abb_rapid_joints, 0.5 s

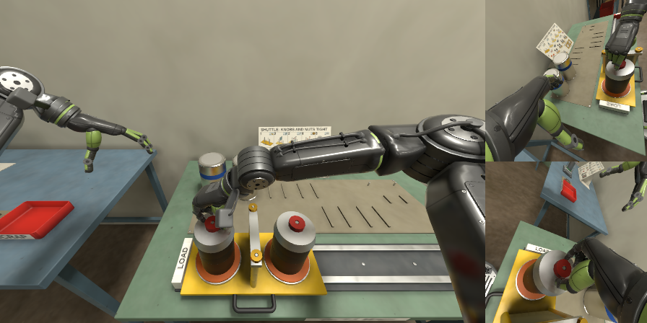R joints 110 20 -101 114 89 -45 28, 373 82 249, 2 0 -100, 33 94 0, 29, tips 16 17 125, 15 76 126, 6 45 69, -10 41 62, -21 40 55. L joints 85 59 -48 76 108 -100 -20, 480 333 370, -19 -15 -97, -64 77 1, 96, tips 15 24 116, 21 -118 116, 4 -119 118, -13 -119 114, -28 -116 94. Torso joints 400. Base. Head 0 34. Camera 111 2 621, 82 0 -57, 0 -100 0
T_ROB_R: MoveAbsJ [110.2,20.5,-101.1,113.7,88.6,-45.2,27.5], vmax, fine, tool0;
T_ROB_R: g_MoveTo 28.8;
T_ROB_R: Set_thumb [16.2,16.6,124.9];
T_ROB_R: Set_index [15.1,75.6,125.8];
T_ROB_R: Set_middle [6.1,45.2,69.3];
T_ROB_R: Set_ring [-9.9,41.5,62.0];
T_ROB_R: Set_little [-21.1,40.4,55.3];
T_ROB_L: MoveAbsJ [85.4,58.6,-48.5,76.2,108.3,-99.5,-20.4], vmax, fine, tool0;
T_ROB_L: g_MoveTo 96.0;
T_ROB_L: Set_thumb [14.8,24.2,116.0];
T_ROB_L: Set_index [21.3,-118.2,116.4];
T_ROB_L: Set_middle [3.7,-118.8,117.7];
T_ROB_L: Set_ring [-12.7,-118.9,114.4];
T_ROB_L: Set_little [-28.2,-115.7,93.6];
Set_torso [400.4];
Set_base [0.0,0.0,0.0];
Set_head [0.1,34.4];

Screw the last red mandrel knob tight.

T_ROB_R: MoveAbsJ [110.3,20.4,-101.1,113.7,88.5,-45.2,27.6], vmax, fine, tool0;
T_ROB_R: g_MoveTo 7.3;
T_ROB_R: Set_thumb [0.0,33.4,125.0];
T_ROB_R: Set_index [30.8,58.7,124.8];
T_ROB_R: Set_middle [6.1,45.2,68.5];
T_ROB_R: Set_ring [-9.9,41.5,62.2];
T_ROB_R: Set_little [-20.8,40.4,55.3];
T_ROB_L: MoveAbsJ [85.4,58.5,-48.5,76.1,108.2,-99.5,-20.4], vmax, fine, tool0;
T_ROB_L: Set_thumb [14.4,23.6,116.1];
T_ROB_L: Set_middle [4.1,-119.6,117.1];
T_ROB_L: Set_little [-28.1,-115.8,93.7];
Set_base [0.0,0.1,0.0];
Set_head [0.2,34.4];
